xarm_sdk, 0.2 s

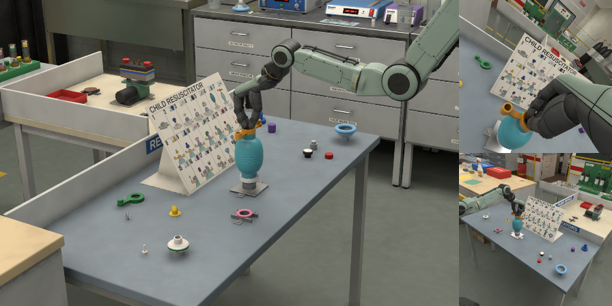R 740 142 222, 0 0 -100, 100 4 0, 1, tips 20 46 148, 30 65 150, 8 66 149, -13 48 80. Base. Camera -640 1669 994, 64 -66 -39, -73 -69 -2
arm.set_servo_cartesian([740.2, 142.3, 222.5, 179.8, 0.0, 92.6])
arm.set_gripper_position(6)
arm.move_thumb(19.8, 45.8, 148.4)
arm.move_index(30.3, 65.4, 149.6)
arm.move_middle(8.2, 66.1, 148.7)
arm.move_ring(-13.3, 48.3, 80.0)
base.move(0.0, 0.0, 0.0)

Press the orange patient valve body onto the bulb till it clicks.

arm.set_servo_cartesian([739.3, 142.3, 210.9, 180.0, 0.0, 92.6])
arm.set_gripper_position(21)
arm.move_thumb(19.7, 45.0, 148.8)
arm.move_index(30.9, 67.4, 149.9)
arm.move_middle(8.3, 67.4, 149.4)
arm.move_ring(-13.2, 48.3, 80.3)
base.move(0.2, 0.0, 0.0)
